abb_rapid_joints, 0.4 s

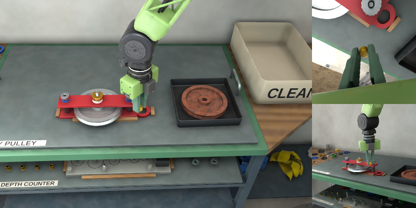R joints -8 43 108 1 29 26, 820 103 90, -1 1 -100, -33 -94 0, 16. Torso joints 658. Camera 567 758 775, 21 -70 -68, -94 -33 4
MoveAbsJ [-7.6,42.9,108.0,0.7,29.3,26.4], vmax, fine, tool0;
g_MoveTo 16.4;
Set_torso [657.5];

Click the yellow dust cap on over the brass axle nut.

MoveAbsJ [-6.4,46.0,94.3,0.5,39.7,25.4], vmax, fine, tool0;
g_MoveTo 0.0;
